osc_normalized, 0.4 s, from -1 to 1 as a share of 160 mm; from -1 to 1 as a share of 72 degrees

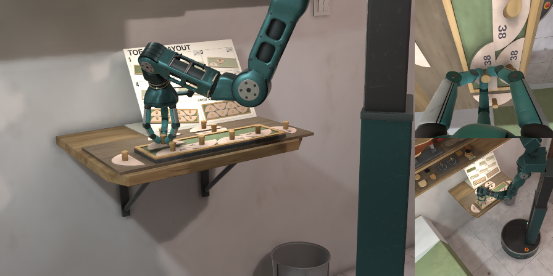R 476 -33 49, 0 1 -100, -23 97 1, 9, tips 0 -10 151, 13 7 152, -12 7 152. Base. Camera -154 1396 459, 32 -91 -26, -95 -32 -3

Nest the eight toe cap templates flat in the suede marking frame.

[0.010, -0.026, -0.026, 0.005, 0.014, -0.028, 0.64, 0.000, 0.000, 0.000, 0.000, 0.000, 0.000, 0.000, 0.000, 0.000, 0.000, 0.000, 0.000]
